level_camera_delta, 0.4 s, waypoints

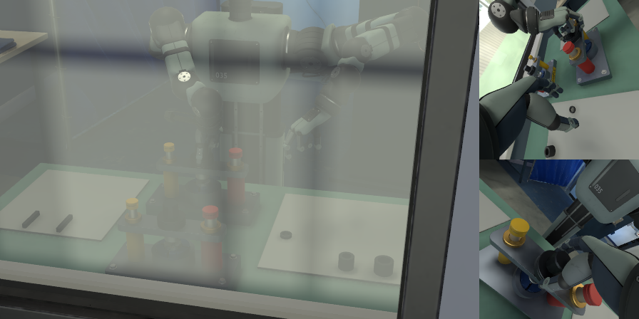R -97 700 1560, -16 99 2, 21 1 98, 54, tips 12 3 105, 20 69 105, 6 69 105, -8 34 51. L 145 672 1500, 0 100 0, 92 0 39, 56, tips 12 -5 105, 20 -73 105, 5 -73 105, -9 -34 55. Base. Camera 844, 0 42 91, 100 1 0

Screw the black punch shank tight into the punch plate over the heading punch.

R501500499500598501486t501514500i499492499m499493499r500500498 L500500500500499500501t500501500i500500500m500500500r500500500 B501500500
